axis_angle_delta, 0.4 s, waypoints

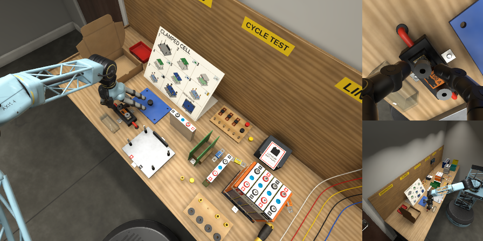R 633 -529 849, 0 1 -100, -64 -77 -1, 33, tips 0 -30 176, 30 125 157, 0 27 178, -30 125 157. Base. Camera 75 -357 1712, 29 -35 -89, -71 -70 4

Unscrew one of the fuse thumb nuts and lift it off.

position: 0.0 0.0 -0.1; rotation: -0.20 -0.98 -0.08 0.1; gripper: 3.2; thumb: 0.0 0.2 0.0; index: 0.0 0.0 0.0; middle: 0.0 -0.1 0.1; ring: 0.0 -0.1 0.1
base: 0.0 0.0 0.0
